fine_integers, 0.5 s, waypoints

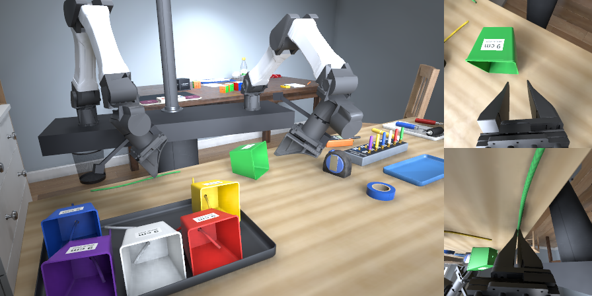R 344 -116 14, -15 54 -83, -96 -28 0, 2. L 420 239 65, -30 -39 -87, -75 67 -4, 36. Camera 1145 -143 364, -90 26 -34, 29 96 -3
34420,-11594,1355,-21649,16231,6591,201,41954,23920,6543,10787,-24437,3359,3603

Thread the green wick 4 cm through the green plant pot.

34335,-11662,1357,-21780,16170,6600,0,39442,21131,3943,10792,-24444,3357,3603
